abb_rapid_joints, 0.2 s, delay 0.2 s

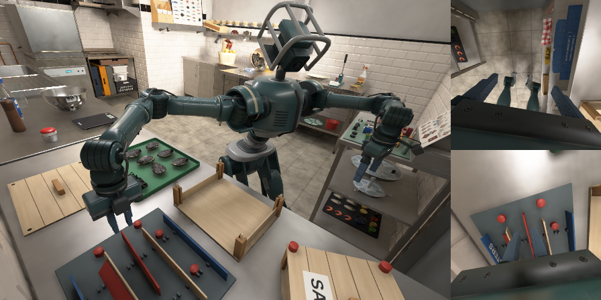R joints 66 109 -72 75 -81 87 136, 219 -709 97, 0 0 -100, -20 98 0, 23. L joints 98 19 -86 89 -82 97 -109, 463 36 153, 0 0 -100, 0 -100 0, 110. Torso joints 383. Base. Camera 636 -716 543, -69 52 -51, 56 82 8
T_ROB_R: MoveAbsJ [66.5,108.8,-72.4,74.7,-81.3,87.2,135.6], vmax, fine, tool0;
T_ROB_R: g_MoveTo 22.7;
T_ROB_L: MoveAbsJ [98.5,18.9,-86.2,89.0,-82.1,96.6,-109.1], vmax, fine, tool0;
T_ROB_L: g_MoveTo 110.0;
Set_torso [383.5];
Set_base [0.0,0.0,0.0];

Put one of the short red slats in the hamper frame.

T_ROB_R: MoveAbsJ [66.1,109.0,-74.6,75.3,-80.6,84.6,135.4], vmax, fine, tool0;
Set_base [0.1,0.0,0.0];
